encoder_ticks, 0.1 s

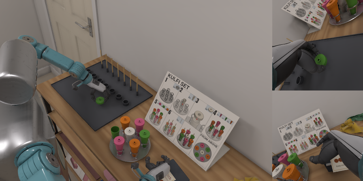R joints 33 80 -56 120 -13 -11 158, 479 -249 145, 31 84 -44, 94 -35 0, 29, tips 15 16 124, 15 77 125, 6 44 74. L joints 89 72 -107 119 57 -36 30, 446 274 59, 0 0 -100, -86 52 0, 42, tips 15 -17 125, 22 -75 126, 4 -74 125. Torso joints 339. Base. Camera 99 -749 1083, 37 65 -67, 87 -49 1
2429,2961,1409,3417,1904,1928,3840,29,15,16,124,15,77,125,6,44,74,3058,2869,827,3397,2700,1639,2387,42,15,-17,125,22,-75,126,4,-74,125,339,0,0,2048

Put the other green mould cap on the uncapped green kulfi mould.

2431,2962,1408,3419,1905,1928,3840,29,15,16,124,15,78,125,6,44,74,3112,2812,804,3442,2703,1606,2411,27,16,-31,123,21,-66,124,4,-69,124,338,0,0,2048
